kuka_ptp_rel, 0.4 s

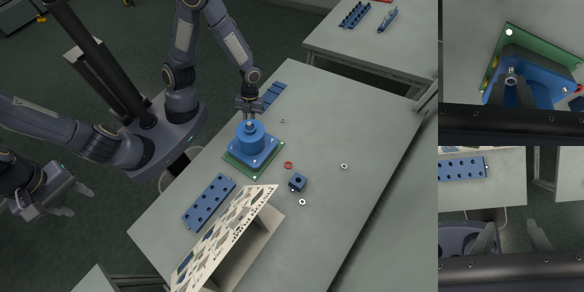R joints 2 -12 2 97 -20 94 -1, 302 -319 1203, 0 0 -100, 0 -100 0, 50. L joints -9 24 -39 126 33 32 55, 351 262 895, 11 -32 -94, 94 35 0, 18. Torso joints 539. Base. Camera 733 -143 1649, -46 28 -84, 74 65 -19

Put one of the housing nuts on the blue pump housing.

L: PTP_REL {A1 2.80, A2 2.09, A3 2.25, A4 -0.70, A5 0.80, A6 -0.30, A7 -4.26}
L: GRIP(8.5)
